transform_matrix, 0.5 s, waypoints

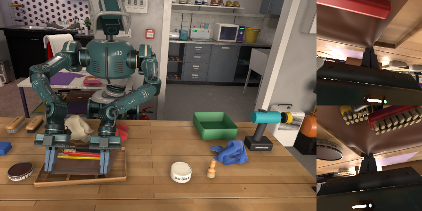R 729 -111 49, 60 -2 -80, 2 100 -1, 2. L 736 85 49, 64 0 -77, 0 100 0, 2. Base. Camera 1351 229 604, -90 5 -43, 3 100 6
right matrix: -0.799 0.016 0.601 0.729 0.008 1.000 -0.017 -0.111 -0.601 -0.009 -0.799 0.049; gripper: 0.002
left matrix: -0.767 -0.001 0.641 0.736 0.002 1.000 0.005 0.085 -0.641 0.005 -0.767 0.049; gripper: 0.002
base: 0.000 0.000 0.000

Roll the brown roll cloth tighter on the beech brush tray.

right matrix: -0.794 0.017 0.608 0.724 0.002 1.000 -0.026 -0.115 -0.608 -0.019 -0.794 0.056; gripper: 0.000
left matrix: -0.768 -0.007 0.640 0.732 0.002 1.000 0.014 0.089 -0.640 0.012 -0.768 0.058; gripper: 0.000
